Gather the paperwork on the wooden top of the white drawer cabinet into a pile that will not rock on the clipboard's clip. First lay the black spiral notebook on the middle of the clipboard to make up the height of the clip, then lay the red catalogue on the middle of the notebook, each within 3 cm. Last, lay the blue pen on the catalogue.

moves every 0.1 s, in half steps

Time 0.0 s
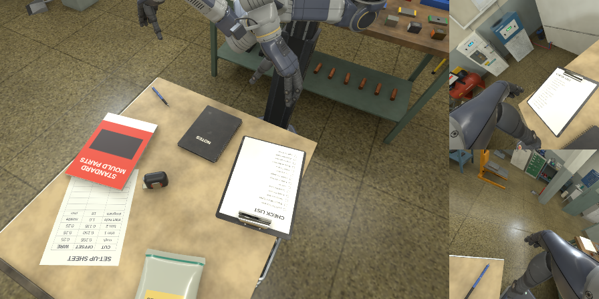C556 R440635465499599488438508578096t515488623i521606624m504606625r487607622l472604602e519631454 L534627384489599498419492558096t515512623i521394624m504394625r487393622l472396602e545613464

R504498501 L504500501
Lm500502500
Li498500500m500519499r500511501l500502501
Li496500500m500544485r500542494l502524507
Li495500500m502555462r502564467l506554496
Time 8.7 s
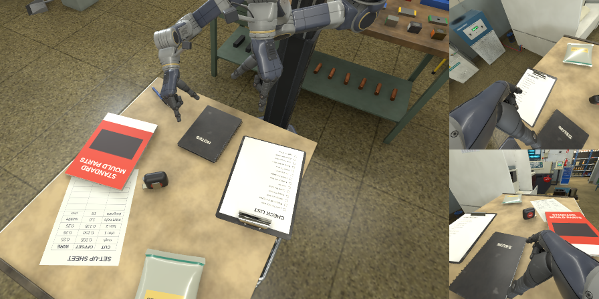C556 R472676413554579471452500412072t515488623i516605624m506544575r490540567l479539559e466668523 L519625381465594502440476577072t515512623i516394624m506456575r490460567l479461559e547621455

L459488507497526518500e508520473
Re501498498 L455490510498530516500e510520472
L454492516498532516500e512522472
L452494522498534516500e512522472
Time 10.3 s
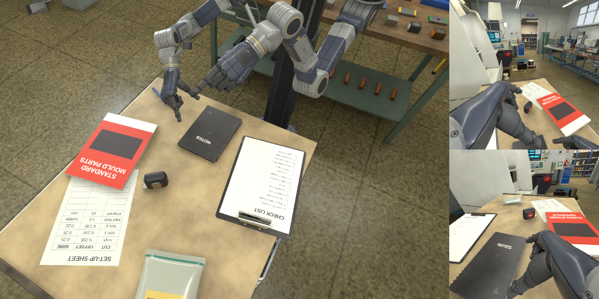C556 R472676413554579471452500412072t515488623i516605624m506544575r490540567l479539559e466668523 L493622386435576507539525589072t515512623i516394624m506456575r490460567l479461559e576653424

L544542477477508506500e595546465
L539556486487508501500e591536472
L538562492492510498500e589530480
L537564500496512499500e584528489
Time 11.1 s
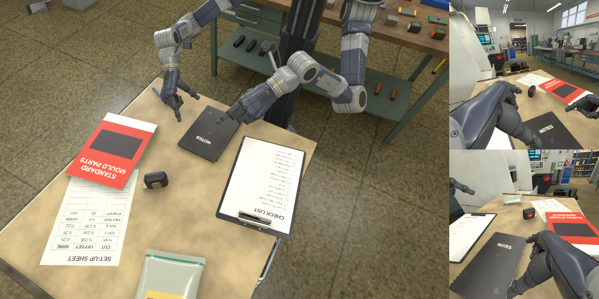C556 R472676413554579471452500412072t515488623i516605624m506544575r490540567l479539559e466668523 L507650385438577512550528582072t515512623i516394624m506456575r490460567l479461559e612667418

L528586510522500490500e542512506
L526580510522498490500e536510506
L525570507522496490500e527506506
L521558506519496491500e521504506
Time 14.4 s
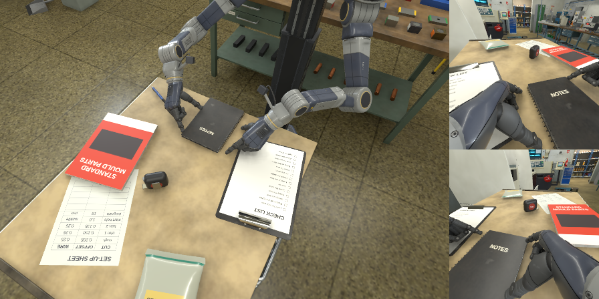C556 R473689412554578470453499412076t519484622i517606623m506544575r490540567l479539559e471674524 L514692390446579530548500588074t517514622i516394624m506456575r490460567l479461559e623678427

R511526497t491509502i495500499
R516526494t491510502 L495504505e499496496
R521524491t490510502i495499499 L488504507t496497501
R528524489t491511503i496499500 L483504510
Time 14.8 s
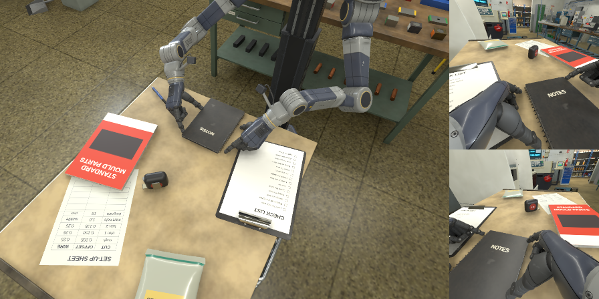C556 R475689411554579470452499412076t516484622i514607622m506544575r490540567l479539559e471674523 L513691392446579530548500588074t515514623i515394623m506456575r490460567l479461559e623677427

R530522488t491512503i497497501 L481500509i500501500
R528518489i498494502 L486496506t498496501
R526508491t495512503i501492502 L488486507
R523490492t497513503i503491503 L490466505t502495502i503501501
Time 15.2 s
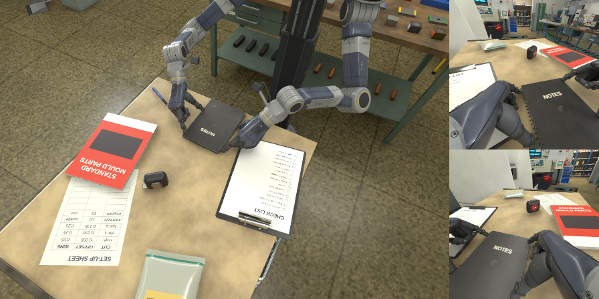C556 R478687410554579471452500412073t506486621i512603623m506544575r490540567l479539559e470673522 L511690392446579529547499588073t508512622i512394623m506456575r490460567l479461559e621676426

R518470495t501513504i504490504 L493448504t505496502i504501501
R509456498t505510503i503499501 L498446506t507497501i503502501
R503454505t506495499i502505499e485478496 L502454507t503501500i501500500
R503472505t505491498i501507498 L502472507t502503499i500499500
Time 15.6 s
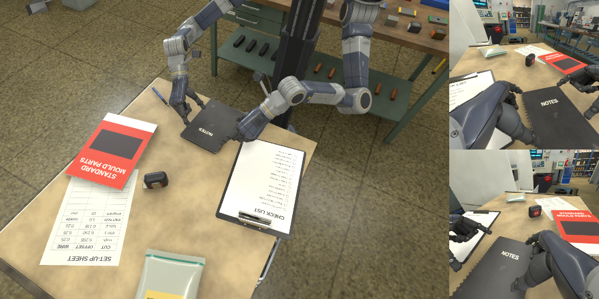C556 R479680409554579471452500412060t511497625i515600625m506544575r490540567l479539559e468670521 L510680392446579529548500588068t515509624i516395624m506456575r490460567l479461559e620673422

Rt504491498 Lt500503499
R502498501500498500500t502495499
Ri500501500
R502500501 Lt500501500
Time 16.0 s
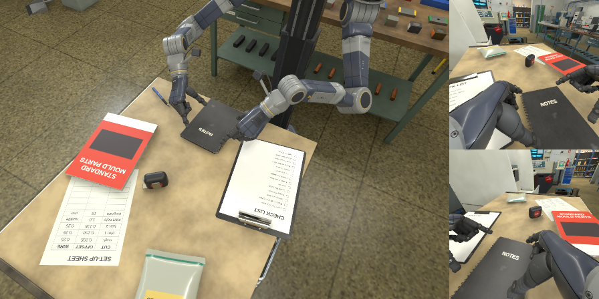C556 R479679409554579471453500412072t515488623i515606624m506544575r490540567l479539559e467669520 L510679393446579530548500588072t515512623i516394624m506456575r490460567l479461559e619672422

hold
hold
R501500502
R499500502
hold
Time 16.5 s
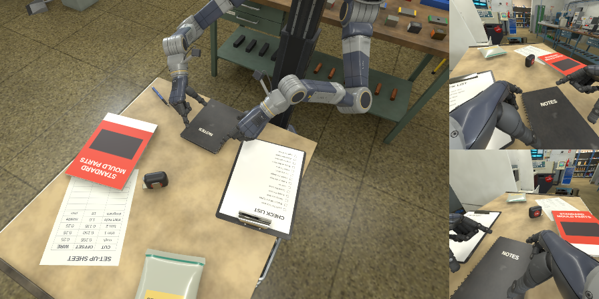C556 R479680409554579471453500412072t515488623i515606624m506544575r490540567l479539559e468669521 L510679393446579529548500588073t515513623i516394624m506456575r490460567l479461559e619672422

R501498502
hold
hold
R500502515500502500500 L509502507500502500500
R495506532 L519506514
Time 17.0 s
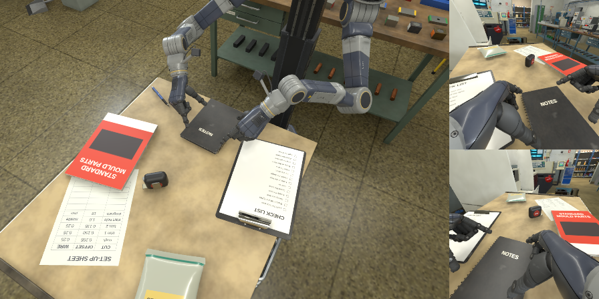C556 R479680410554579471453500412072t515488623i515606624m506544575r490540567l479539559e468670522 L510679393446579530548500588073t515513623i516394624m506456575r490460567l479461559e620673422

R488512549500504500500 L529512521500504500500e525514513
R487518561500504500500 L537518523500504500500e532518520
R490524549500504500500 L532524520500504500500
R494528527 L518526509
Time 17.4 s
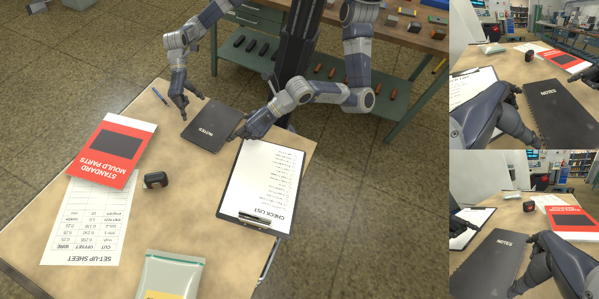C556 R476684421553579469450500414072t515488623i515606624m506544575r490540567l479539559e472676531 L517684397447579531550500586072t515513623i516394624m506456575r490460567l479461559e626677427

R497520510 L508522502
hold
hold
hold
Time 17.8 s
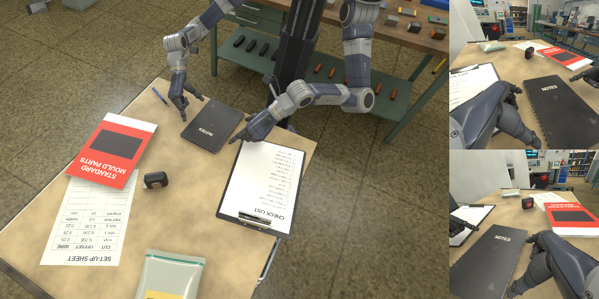C556 R475687422553579469450500414072t515488623i515606624m506544575r490540567l479539559e474677533 L518687397447579532551500586072t515513623i516394624m506456575r490460567l479461559e627678429

hold
hold
R504512499 L499512504
R507524498 L495524505
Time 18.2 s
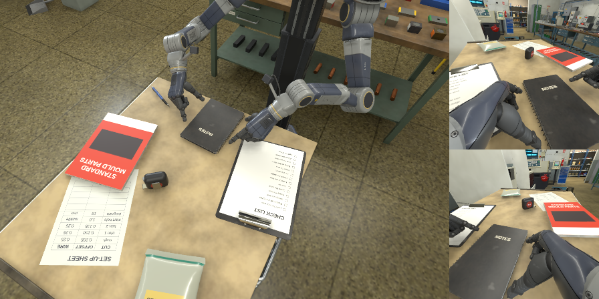C556 R475688422553579469450500414072t515488623i515606624m506544575r490540567l479539559e474678533 L517687398447579531551500586072t515513623i516394624m506456575r490460567l479461559e627679429

R509526496 L492524506
R512518495 L489518509
R519510493 L486510513
R524502490 L484502514
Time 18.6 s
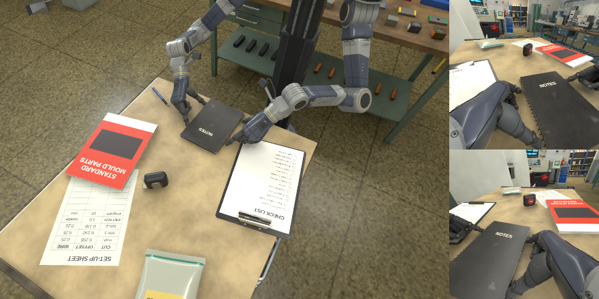C556 R477691421553579469450500414073t515487623i515606624m506544575r490540567l479539559e476679532 L515691399447579531551500586073t515513623i515394624m506456575r490460567l479461559e625680430

R524498490e496498493 L482498513
R526494489e494496492 L481492515t502498501
R524476490t505502501i505500501e491492489 L485474515
R521456493t508502501e483484487 L488454513t508497502
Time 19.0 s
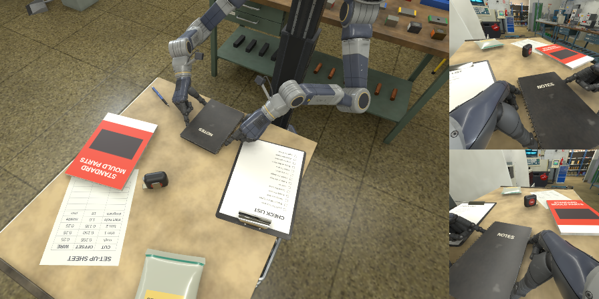C556 R479689420552580469448501414073t508488622i510607622m506544575r490540567l479539559e475678531 L513689399448580531550499587073t507513622i510393623m506456575r490460567l479461559e623679429

R521446498t510501502i507499502e479480486 L489446516t511498502
R521448498t512501502i509498502e480480484 L491448516t513498502i507502502
R521466498t514501501 L491466516t515498502
Rt515501501i510496502 L491486516t516498502i508503502
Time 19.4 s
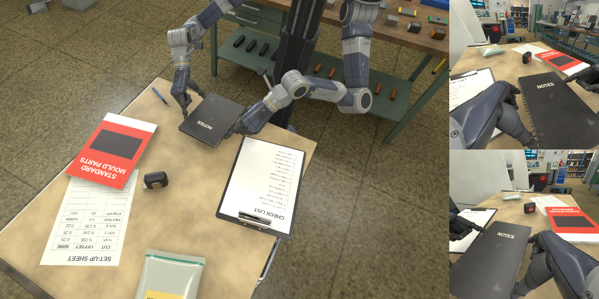C556 R478680420551580469448500414073t508488622i511608622m506544575r490540567l479539559e471674529 L513680399448580530550500587073t507512622i511393622m506456575r490460567l479461559e622675425

Rt516501501i510496503 Lt517498501i509503502
Rt516501502i510495503 Lt518498502i510504503
R524498495t516502501i510495503 Lt519497502i510504503
Rt517502501i510495503 Lt519497502i510504503
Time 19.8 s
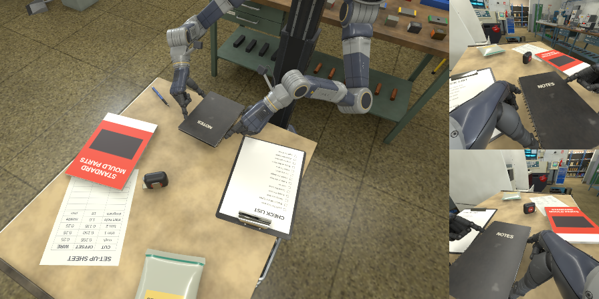C556 R478680420551580469448500414073t511487622i513607623m506544575r490540567l479539559e471674529 L513680399448580530550500587074t510513622i512393623m506456575r490460567l479461559e622675424

Rt517502501i510495503 Lt520496501i511504502
Rt517502501i510495502 Lt519496502
R529498494t518503501 L486498519t519495501i510504502
R537498479497494497500i510496502 L495498509501502502500t520495502
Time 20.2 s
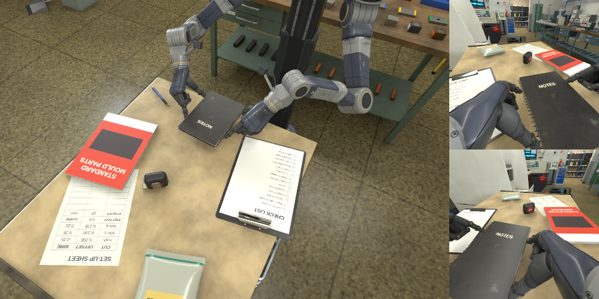C556 R478680420551580469448500415074t512486622i514605624m506544575r490540567l479539559e471674529 L514680399448580530550500587074t512514622i515394623m506456575r490460567l479461559e622675424

R550498464499492498500t519505502i511497502 L508498494501500502500t520494502
R565500440499490498500 L523498471501498504500t520494502e517496499
R579500419499488498500t517507502 L538498455503496505500t520493502i510504502e525494499
R588500411499486498500t517506502 L546498447503494503500t519493502e525494499
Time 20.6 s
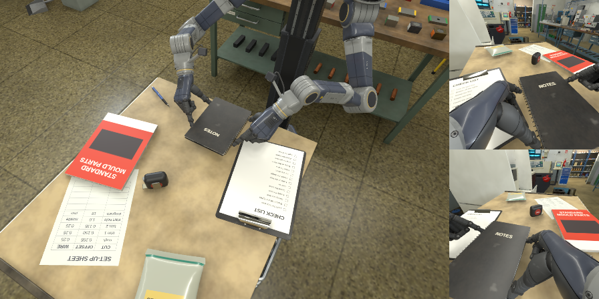C556 R484680409552580471451500413073t514486622i516606624m506544575r490540567l479539559e469671519 L522680389447580528546500589074t513514622i515394623m506456575r490460567l479461559e627674425

R588498409497486497500t517506502 L547498445501494502500t519493502i510505502e521494500
R588496409497488497500 L544498446501494502500t520493501e520494497
R590496409497488497500t517506502 L543496446501494504500i508506502e516492496
R590498409497486497500t518506502 L543496446501494504500t520493501i508508503e514490496
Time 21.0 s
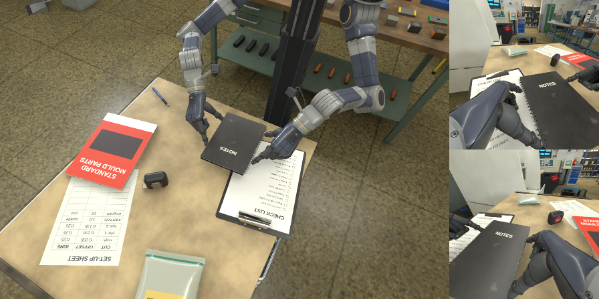C556 R495680392554580475457501410073t514487623i516606623m506544575r490540567l479539559e470665501 L534680374445580525541500591074t515513623i516393623m506456575r490460567l479461559e634673425

R590498409497486497500 L541500445501494502500t520492501i507509503
R590500411497486497500 L541504445501492502500t519492502i507511504
R587504415496486499500 L537508450501492502500i507512504
R576504432496488499500t518507502 L524508465501494502500t519491502i506513504
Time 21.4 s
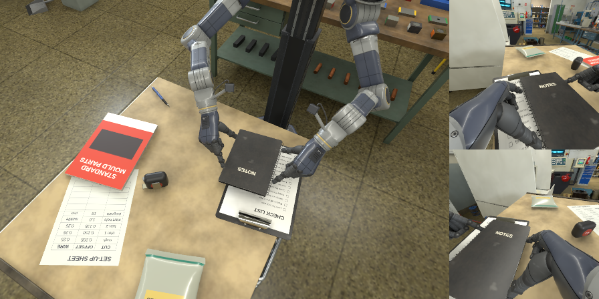C556 R509682371557580481466501406073t515487623i516606623m506544575r490540567l479539559e478658483 L549681356443580520533500594074t516514622i516394624m506456575r490460567l479461559e638671424

R561498453495492496500i509494503 L507504481501496502500t518490502i506513504
R546494476495494496500 L492500500i506514504
hold
Ri508494503 Lt518488503
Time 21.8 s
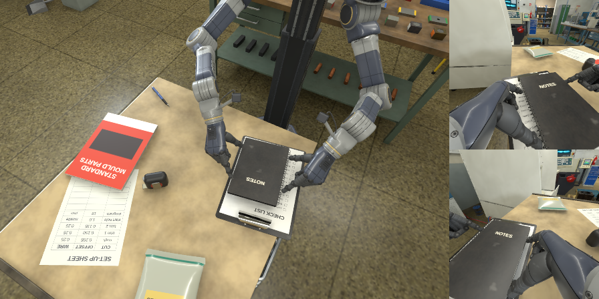C556 R513683365557580482469501405073t515487623i516606624m506544575r490540567l479539559e482655477 L554682351442579518530500595074t517514622i516396624m506456575r490460567l479461559e638671424

Lt517488503
Rt518508502
Lt517488503
Rt518509502 Lt516488503
Rt517510502 L474498518t516487503i505513503
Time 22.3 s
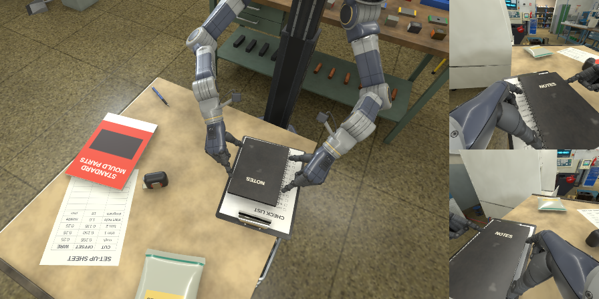C556 R513682365557580481469500405073t515486622i516605624m506544575r490540567l479539559e482655477 L554682351442580518530500595073t516514622i516396624m506456575r490460567l479461559e638670424

Ri507496502
hold
Rt516511502
Rt517511502 Lt518487503
Rt518511502
Rt519511502 Lt518486503
hold
Rt520511502
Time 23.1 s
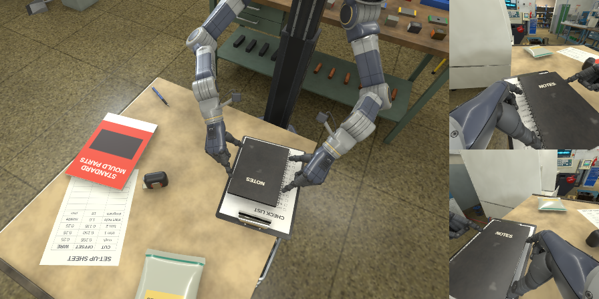C556 R513682365557580482469500405073t515487623i516606624m506544575r490540567l479539559e482655477 L554682351442580518530500595072t515513623i515397624m506456575r490460567l479461559e638670424

hold
R537500496 L478502512
R546510484e521492477 L489512501i507512503
R553522476t518511503i506495502 L495524495
R550530477499500498500 L493534494501500502500e495504503
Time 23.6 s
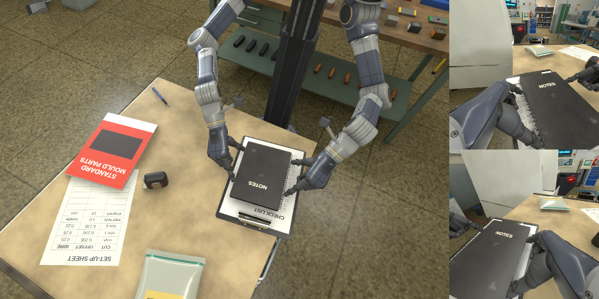C556 R515686362557580482469500405073t516487623i516606624m506544575r490540567l479539559e485655475 L556685349442580518530500595071t515513623i515397624m506456575r490460567l479461559e638671424

R539530486499504498500t515512503 L494536500501498502500t519486503e496508505
R519518499497508497500i506495502 L501524504501494504500
R499506510497508497500 L509510507501490502500
R488502513499506498500 L513500504499492502500t517489502i504506502
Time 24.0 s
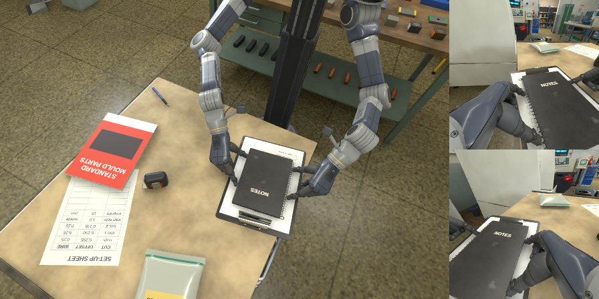C556 R516691361557580479466500406065t519491624i520599626m506544575r490540567l479539559e486657475 L560690347441579517527499596060t519507625i521407627m506456575r490460567l479461559e640673426

R485502508i501503499 L515500498t514493501i497493499
R491500504t507503500i499507498 Lt509499500i495488497
Rt503499500i497509497 L502498501t506503499i494488497
R501498502t501496499i496509497 Lt503506499i495491497
